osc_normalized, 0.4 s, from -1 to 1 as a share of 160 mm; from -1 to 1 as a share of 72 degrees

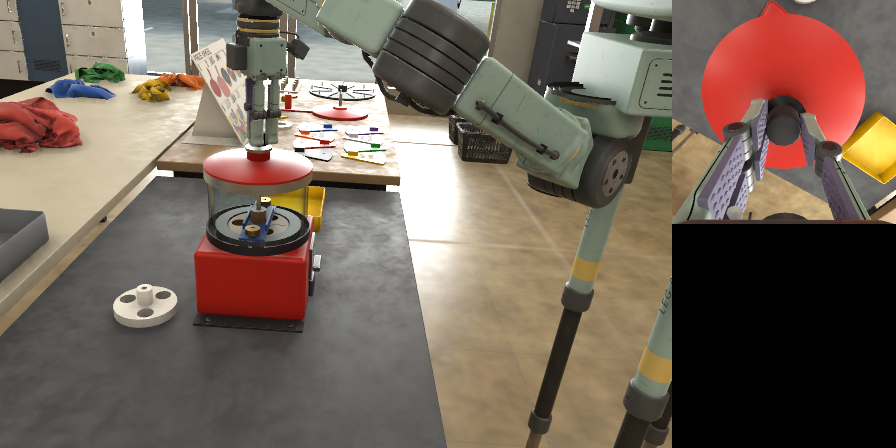R 712 -83 307, 0 0 -100, 59 -81 0, 28. Base. Camera 568 794 554, 1 -91 -42, -100 -4 6

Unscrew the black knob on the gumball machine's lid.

[-0.002, -0.007, 0.001, -0.001, 0.000, 0.638, 0.68, 0.000, 0.000, 0.000]
